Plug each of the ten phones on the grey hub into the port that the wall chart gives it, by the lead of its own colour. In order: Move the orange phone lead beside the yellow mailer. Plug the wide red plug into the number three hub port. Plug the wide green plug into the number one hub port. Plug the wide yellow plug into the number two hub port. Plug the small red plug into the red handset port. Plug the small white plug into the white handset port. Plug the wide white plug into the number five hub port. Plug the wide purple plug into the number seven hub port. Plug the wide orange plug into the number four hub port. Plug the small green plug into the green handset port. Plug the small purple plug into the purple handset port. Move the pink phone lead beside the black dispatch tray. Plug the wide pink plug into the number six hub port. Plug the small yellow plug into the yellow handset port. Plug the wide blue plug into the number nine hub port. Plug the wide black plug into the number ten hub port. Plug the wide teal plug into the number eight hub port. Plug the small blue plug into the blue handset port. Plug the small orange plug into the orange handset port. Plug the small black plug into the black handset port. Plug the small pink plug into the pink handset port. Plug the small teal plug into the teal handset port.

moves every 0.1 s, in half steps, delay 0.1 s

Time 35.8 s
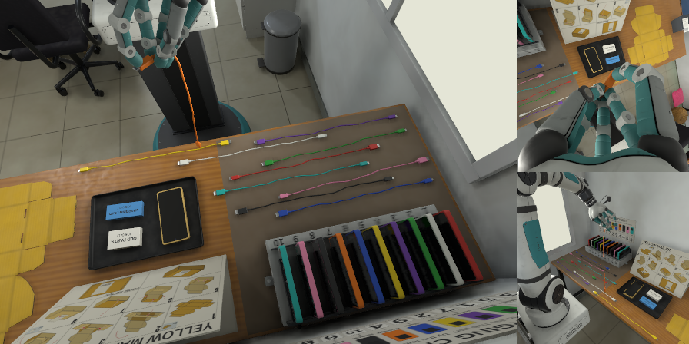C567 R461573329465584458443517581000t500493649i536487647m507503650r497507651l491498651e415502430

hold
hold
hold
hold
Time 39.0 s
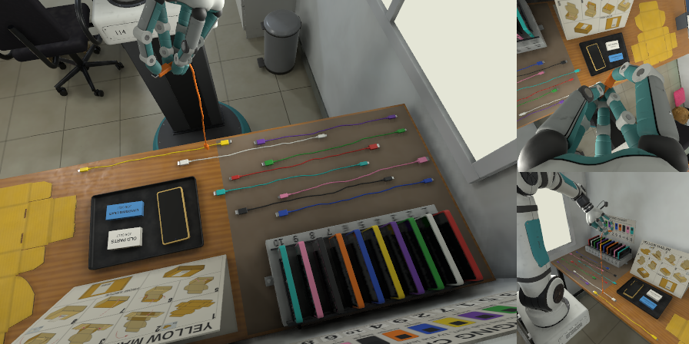C567 R465580333465584458443517581000t500493649i536487647m507503650r497507651l491498651e417502429

R499506502
R499506502
R499508502
R499508502
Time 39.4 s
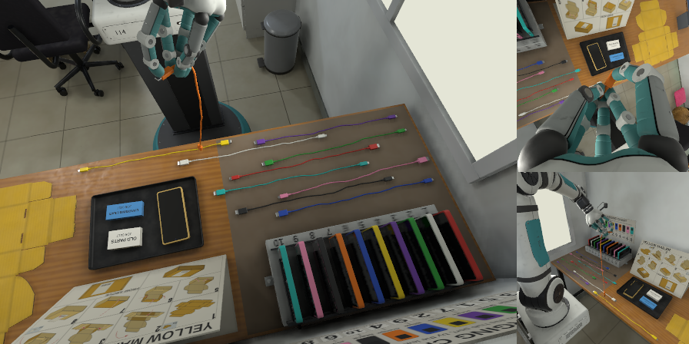C567 R465581333465584458443517581000t500493649i536487647m507503650r497507651l491498651e417502428

R499506502
R499506502
R499506502
R499506502
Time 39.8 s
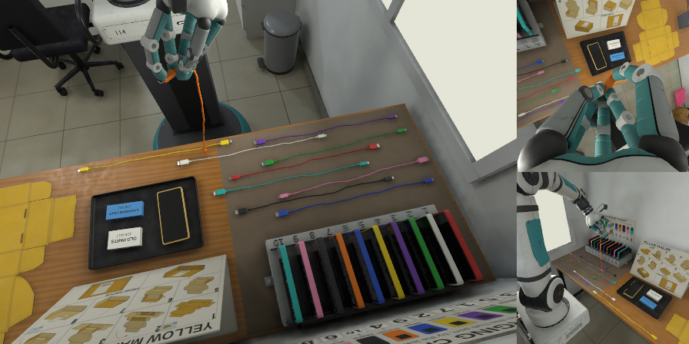C567 R466584333465584458443516581000t500493649i536487647m507503650r497507651l491498651e418502428

R499508502
R499508502
R499506502
R499506502
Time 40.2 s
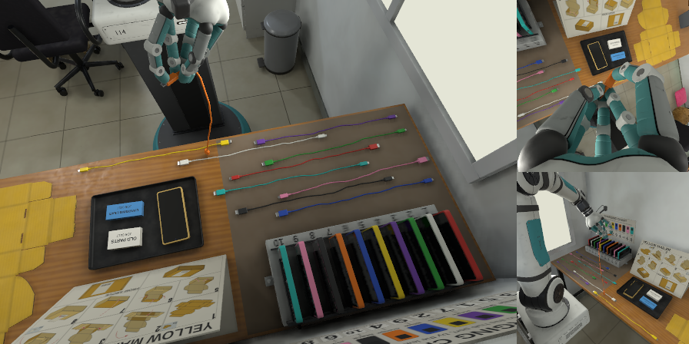C567 R466585333465584458443517581000t500493649i536487647m507503650r497507651l491498651e418502428

R499506502
R499506504
R499508504
R499508502
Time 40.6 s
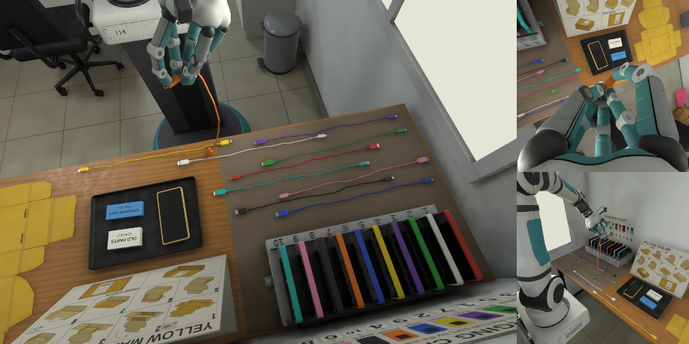C567 R466587334465584458443517581000t500493649i536487647m507503650r497507651l491498651e418502427

R499508502
R499508502
R499506502
hold
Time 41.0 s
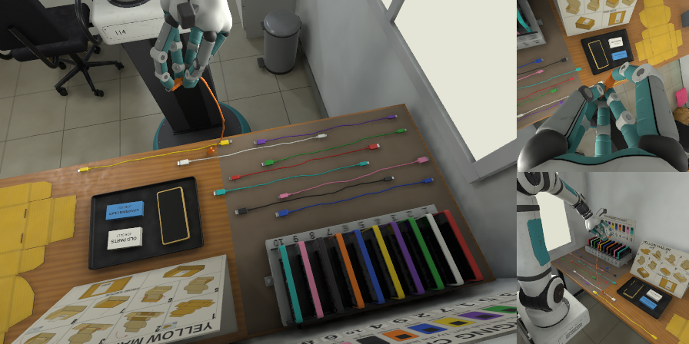C567 R466589334465584458443517581000t500493649i536487647m507503650r497507651l491498651e419502427

hold
hold
hold
R500490502
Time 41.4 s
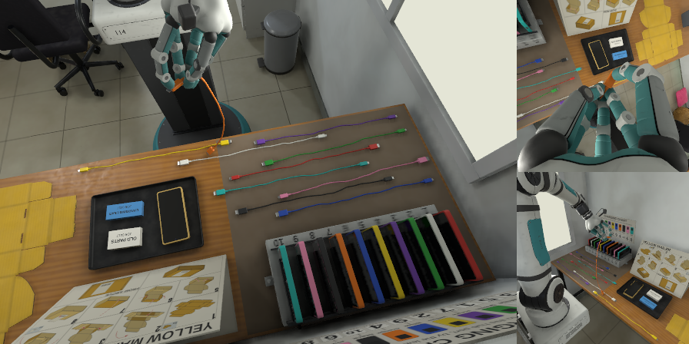C567 R466589334465584458443517581000t500493649i536487647m507503650r497507651l491498651e419502427

R504482501
R506478501
R504478499
R504478499
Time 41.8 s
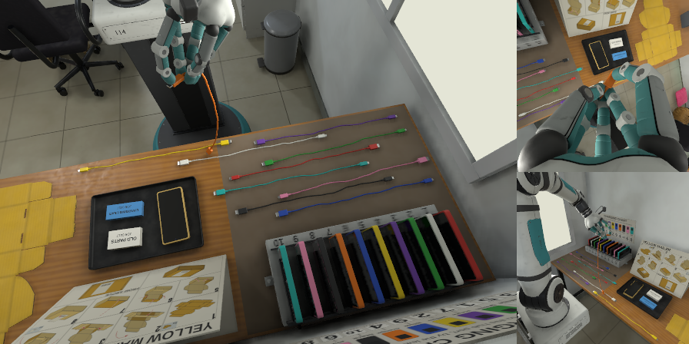C567 R468586334465584458443517581000t500493649i536487647m507503650r497507651l491498651e419502427

R504480499
R504480499
R504480501
R508486500
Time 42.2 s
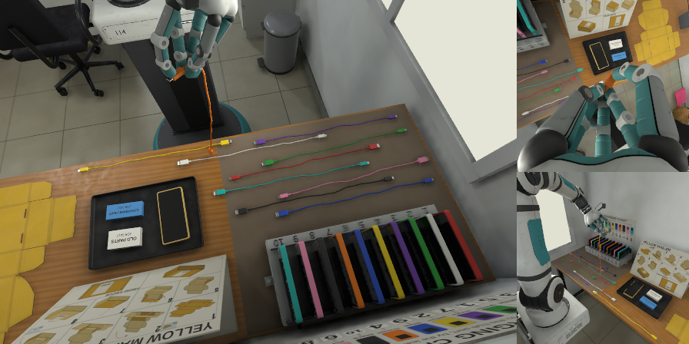C567 R469582333465584458443517581000t500493649i536487647m507503650r497507651l491498651e419502427

R512494497
R514498497
R512498499
R512498499
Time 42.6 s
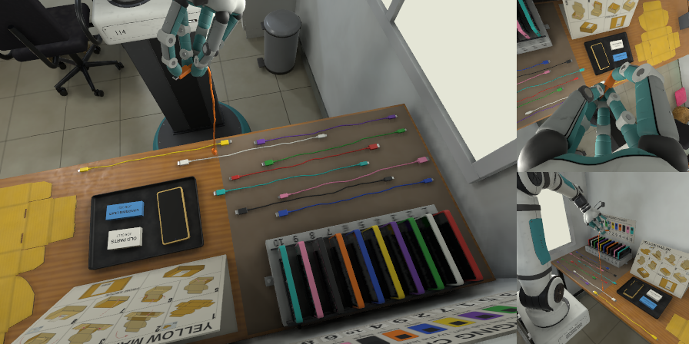C567 R473581333465584458443516581000t500493649i536487647m507503650r497507651l491498651e421503425

R512498499
R514498499
R514498499
R514498497
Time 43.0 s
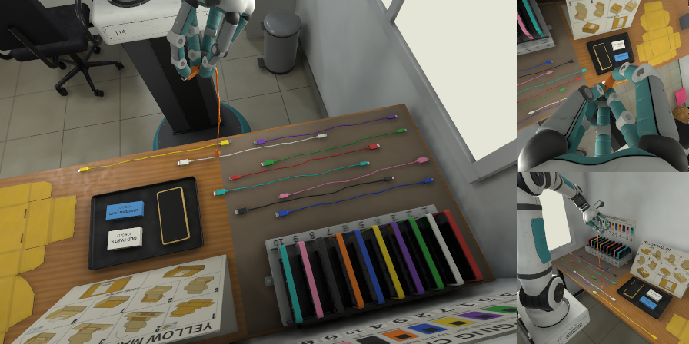C567 R477581332465584458443517581000t500493649i536487647m507503650r497507651l491498651e424503424

R510498498
R504498501
R500498502
hold
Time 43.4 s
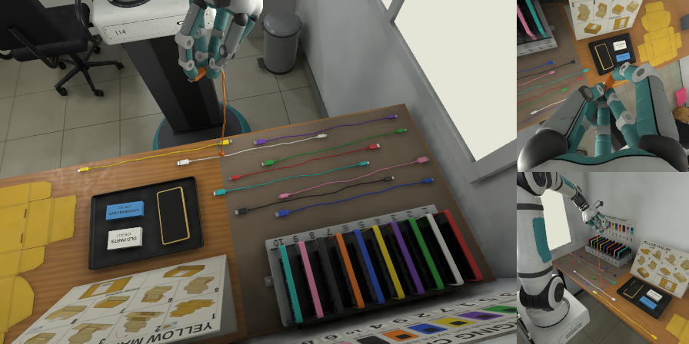C567 R479581332465584458443517581000t500493649i536487647m507503650r497507651l491498651e425504423

hold
hold
hold
R503498495
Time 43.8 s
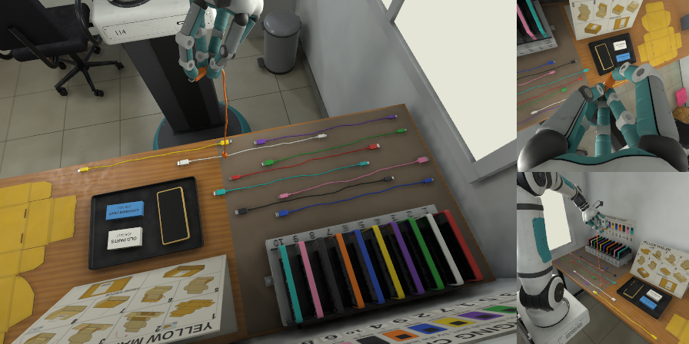C567 R479581332465584458443517581000t500493649i536487647m507503650r497507651l491498651e425504422

R509498487
R514498482
R514498482
R513498485
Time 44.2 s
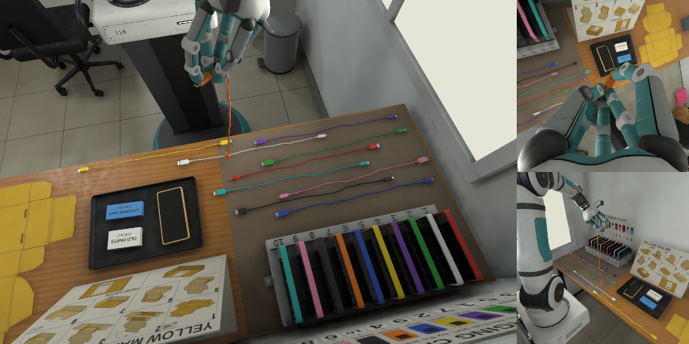C567 R482581328465584458443516581000t500493649i536487647m507503650r497507651l491498651e429505419

R513498485
R513498485
R511498487
R506498492498500499500
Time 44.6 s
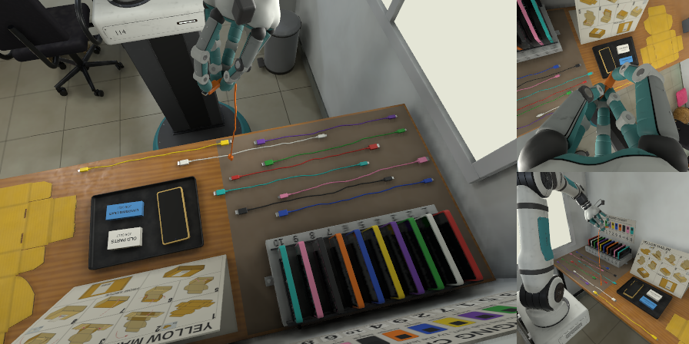C567 R485581325465584458443516581000t500493649i536487647m507503650r497507651l491498651e431506417

hold
hold
R497496503
hold
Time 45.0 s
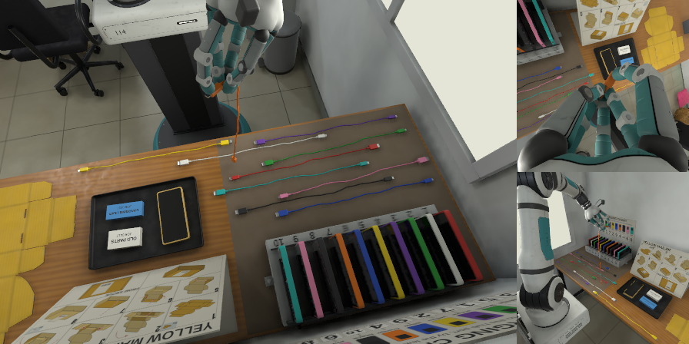C567 R486581324465584458443517581000t500493649i536487647m507503650r497507651l491498651e432507416

R480500503
R457506502502502500500
R437508503503506497500
R425510504503506497500
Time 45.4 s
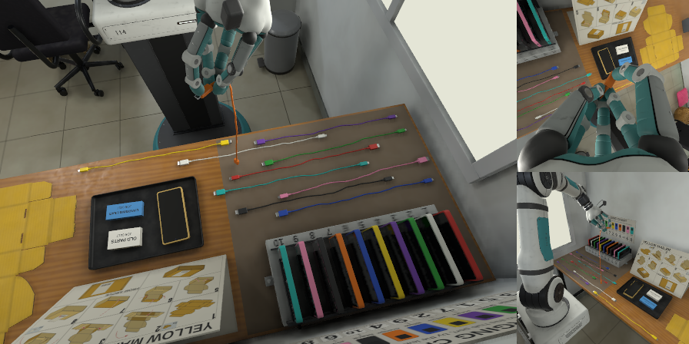C567 R478582324465584459445517582000t500493649i536487647m507503650r497507651l491498651e428505418

R418514504503506497500
R417518504503506497500
R418522504503508497500
R422526503503508497500
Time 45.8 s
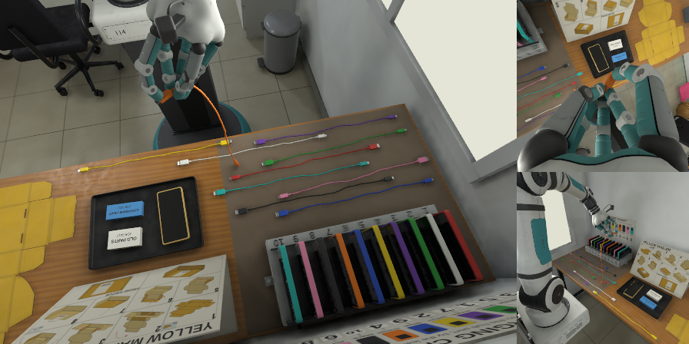C567 R463586325465586463449516584000t500493649i536487647m507503650r497507651l491498651e422503422

R424532502501512498500
R426538502501516498500
R428540501503518497500
R430542501503520497500
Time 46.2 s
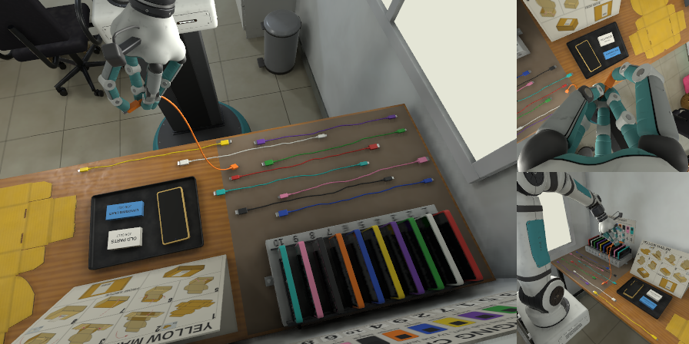C567 R445595325464588469459515590000t500493649i536487647m507503650r497507651l491498651e417502424

R430544501501520498500
R432546500501518498500
R430546501501516498500
R430544501501518498500
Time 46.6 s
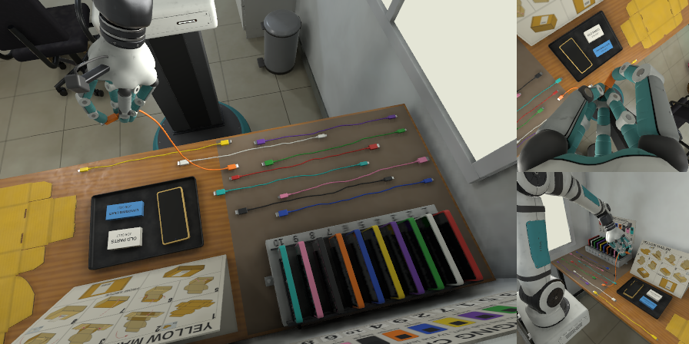C567 R430605325462589476473514595000t500493649i536487647m507503650r497507651l491498651e416503422

R432544500501518498500
R433548502501518498500
R435550502501516498500
R436552501501516498500
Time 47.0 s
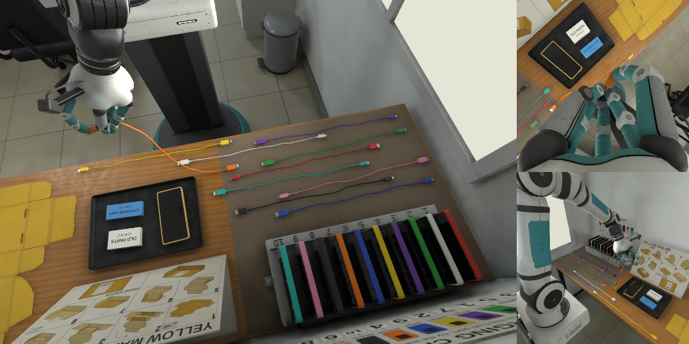C567 R416616325461590482486513598000t500493649i536487647m507503650r497507651l491498651e415503417

R438554501501514498500
R440556500500512498500
R442558500500510498500
R445558501500510498500
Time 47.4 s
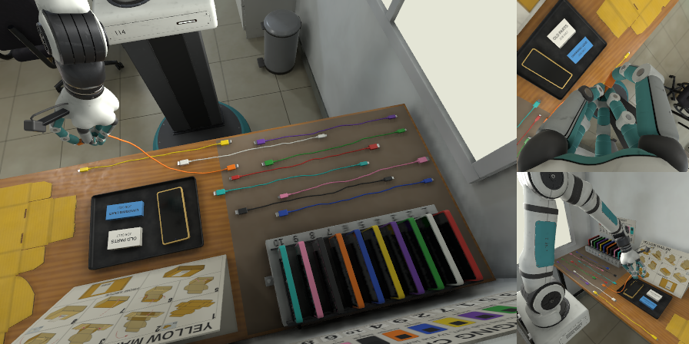C567 R404627325461591486495513599000t500493649i536487647m507503650r497507651l491498651e414505412

R447560501500510498500
R449562500500510498500
R449562500500510498500
R447562501500510498500
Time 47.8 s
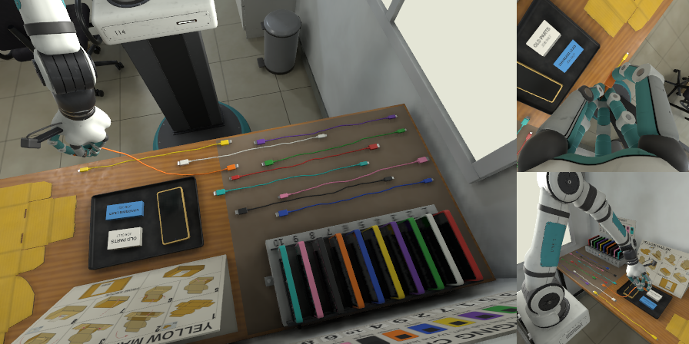C567 R393641325461592490503512599000t500493649i536487647m507503650r497507651l491498651e412508402

R447562501500510498500
R449562500500510498500
R451562502500510498500
R451562502500510498500
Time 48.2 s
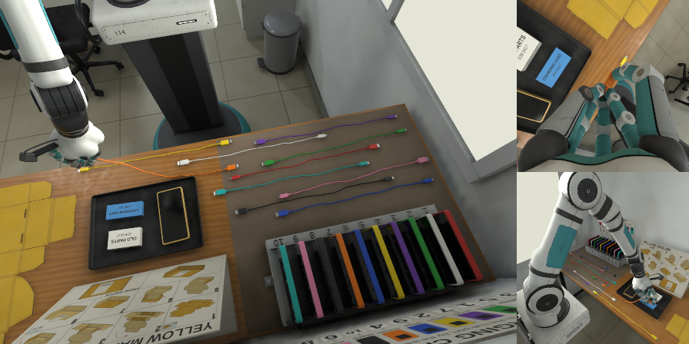C567 R382655325462592493511512599000t500493649i536487647m507503650r497507651l491498651e408514390

R451564502500508498500
R453566501
R455566503502500500500
R458566504502500500500
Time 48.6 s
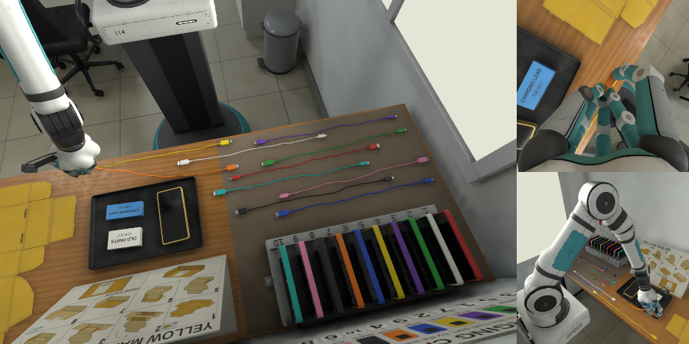C567 R372670325463593496516511598000t500493649i536487647m507503650r497507651l491498651e402522379

R459566502500502500500
R460568504
R468556504500500500500
R476540504
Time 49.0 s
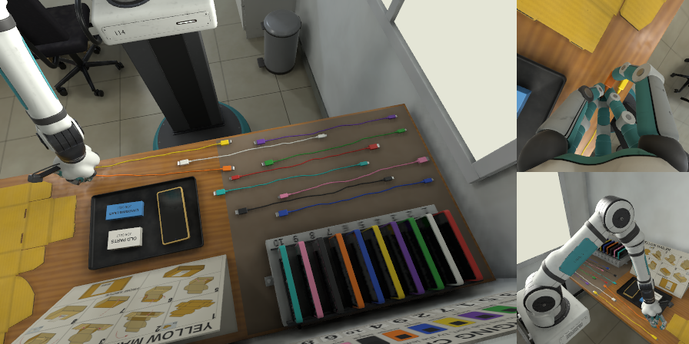C567 R363685325464593497517509598000t500493649i536487647m507503650r497507651l491498651e395533370

R486522501
hold
hold
R500500500
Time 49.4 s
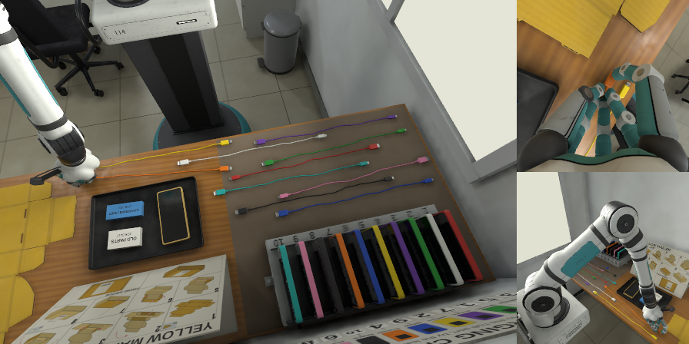C567 R361689325464593497517510598000t500493648i536487647m507503650r498507651l492499651e393537367

hold
hold
hold
R499498502
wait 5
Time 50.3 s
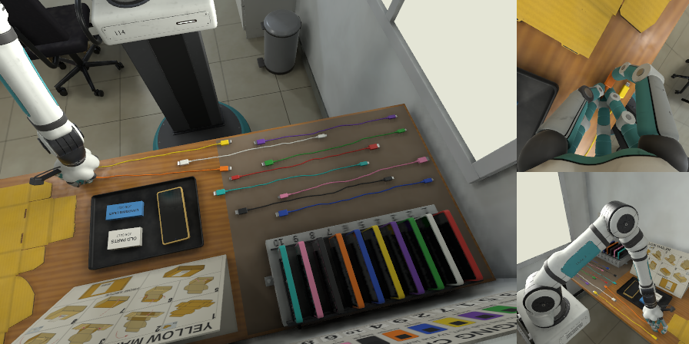C567 R361689325464593497517510598000t500493648i536487647m507503650r498507651l492499651e393537367

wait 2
Rm486486490
Rt500508495i490505496m489491493r507486492l516504492
Rt500489500i496503498m501508499r495503499l496497498
Rt500474500i502501500m514525499r482521499l475491498
Rt500466500i504500500m517530498r479526497l469489496
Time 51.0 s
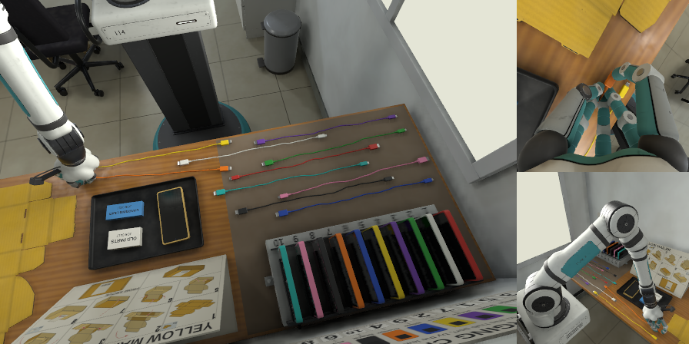C567 R361688325464593497517510598003t500489648i535488646m507504649r495508651l490497651e393537367

Rt500475499i505499501r482524497
Rt500487498m511516498r484521496l477492497
Ri501499500r487516496l482494497
Rm502503499r489513497l484495498
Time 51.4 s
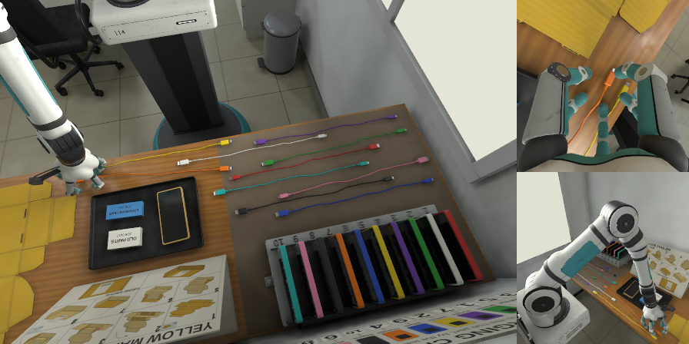C567 R360688325464593497517510598062t500459647i540487647m523532648r478531645l465488645e393537367

Rr492509499l487497500
Rr494506501l490498502
Rr496504502
Rr497502503l493499504
Rr498502504l494499504
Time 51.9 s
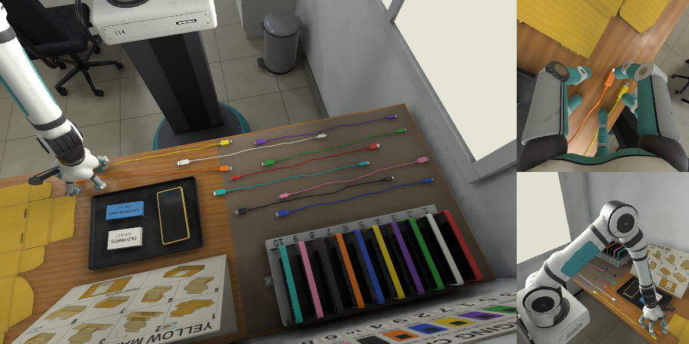C567 R360688325464593497516510598071t500459647i539487647m525533647r472538643l457486643e393537367

Rr498501504l494499504
R499504502r499500504l494500504
R499502502r499500503l494500504
R494494501r499499503l495500503
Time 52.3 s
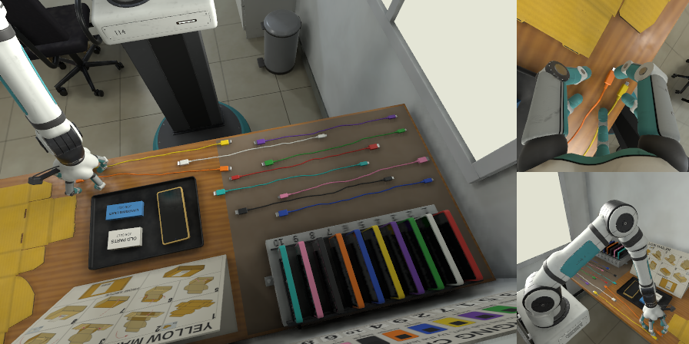C567 R361687325464593497517509598070t500459647i539487647m525533647r473537646l458486646e393536368

R490482500r500499502l495501502
R486460501r502497500
R480440501r503497499l503501499
R484448502r503497498l506501498
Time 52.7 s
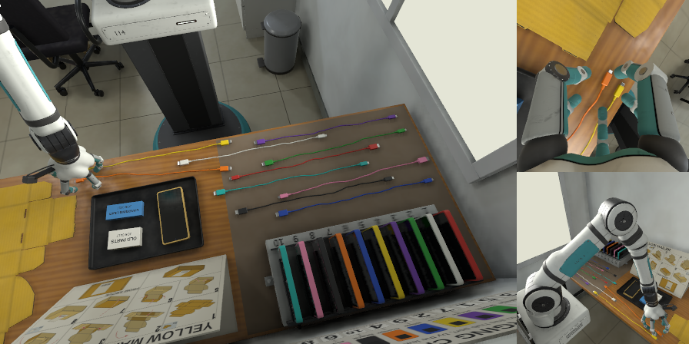C567 R358681325464593497516510598069t500459647i539487647m525533647r473536648l454486649e392531373

R492476502
hold
hold
hold
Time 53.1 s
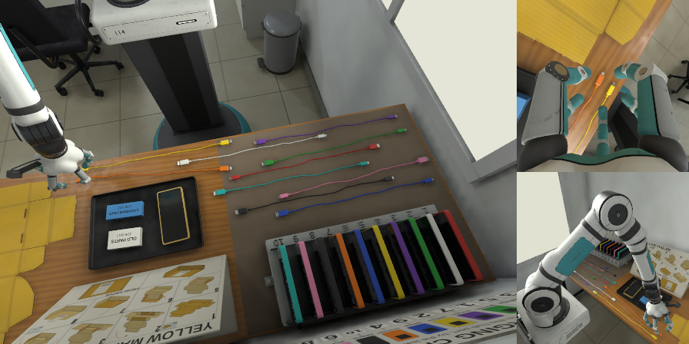C567 R357677325464593497517510598067t500459647i539487647m525533647r476533647l459487647e392529374

hold
hold
R502500501
hold
hold
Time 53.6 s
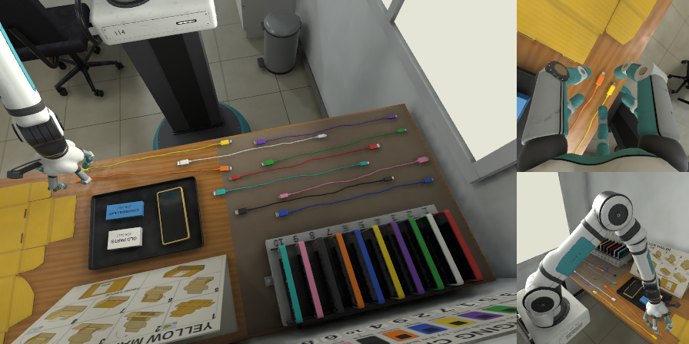C567 R357677325464593497517510598067t500459647i539487647m525533647r476533646l460487647e392529374

R500498502500502500500
R514492505498508499500
R531488507494514499500
R549482508488522501500
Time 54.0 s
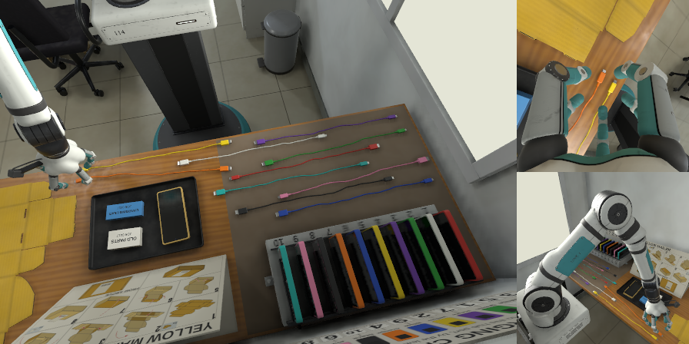C567 R360676325464593497522512597067t500459647i539487647m525533647r476533646l460487647e394528375

R563476511485530499500
R569474512485532498500
R569474512485532498500
R567474512485534498500
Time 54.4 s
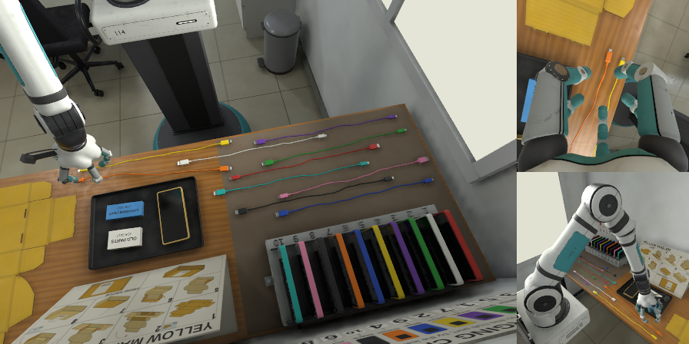C567 R373671327463593495541521589067t500459647i539487647m525533647r476533646l460487647e401524378

R567476512485534498500
R569476512483532498500
R569476512485532498500
R567480512485532498500
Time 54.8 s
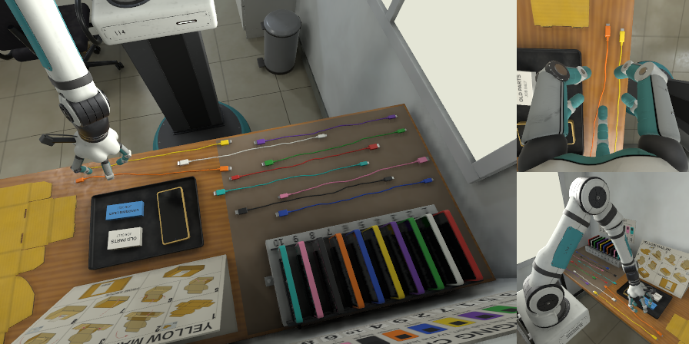C567 R390665329463593493564531570067t500459647i539487647m525533647r476533646l460487647e411518384

R567488512486532495500
R569494512486534493500
R568494510486534493500
R569496512486532493500
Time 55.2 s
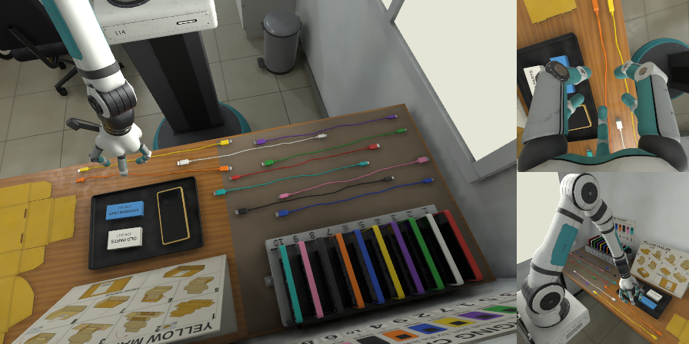C567 R403664331464593492579535551067t500459647i539487647m525533647r476533646l460487647e417517386

R569496512486532493500
R569496512488532493500
R567496512488532493500
R567496512486532493500
